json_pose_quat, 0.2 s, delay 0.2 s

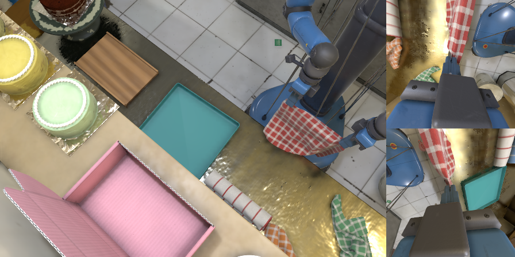R 332 -32 1013, 35 0 -94, 94 1 35, 2. L 330 190 1009, 26 -24 -93, -96 0 -27, 2. Base. Camera 863 78 2078, -20 -26 -94, -69 73 -5
{"right": {"position": [0.332, -0.032, 1.013], "rotation": [0.126, 0.694, 0.698, 0.123], "gripper": 0.002}, "left": {"position": [0.330, 0.190, 1.009], "rotation": [0.013, -0.685, 0.706, -0.180], "gripper": 0.002}, "base": [0.000, 0.000, 0.000]}

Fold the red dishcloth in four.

{"right": {"position": [0.316, -0.032, 0.983], "rotation": [0.098, 0.698, 0.703, 0.095]}, "left": {"position": [0.318, 0.191, 0.984], "rotation": [-0.010, -0.689, 0.707, -0.158], "gripper": 0.003}}
